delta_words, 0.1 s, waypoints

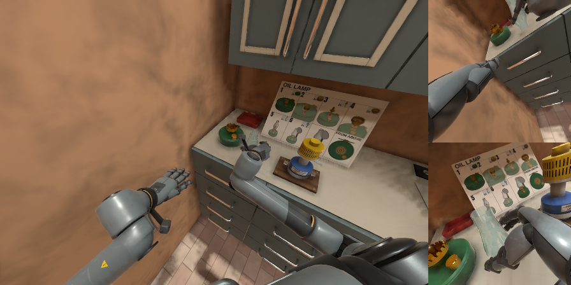R 176 461 493, -17 57 80, 98 0 21, 78, tips 17 0 123, 28 94 125, 6 94 124, -13 40 67. L -140 488 255, 3 99 13, -29 13 -95, 29, tips 58 -103 74, 34 -145 95, 6 -153 102, -22 -144 97. Base. Head -17 41. Camera 530, 0 66 75, 100 0 0

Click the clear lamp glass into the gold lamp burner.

R away 2 close 21t500513500i499489500m500488500r500500499 L right 1 up 1 tipaway 0 close 1t500500500i500501501m500501500r500499499 B500500500
